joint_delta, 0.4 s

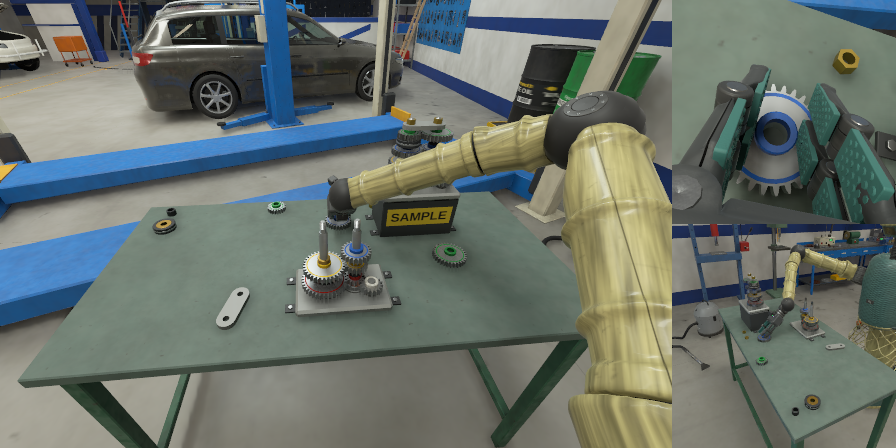R joints 115 32 45 97 -128 -46 -85, 956 -189 47, 74 -7 -67, -10 -99 0, 32. Torso joints 499. Base. Head -11 35. Camera 137 -18 585, 80 -16 -58, -20 -98 0

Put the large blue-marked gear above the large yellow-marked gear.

R539507505523538485476490 T499 B500500500
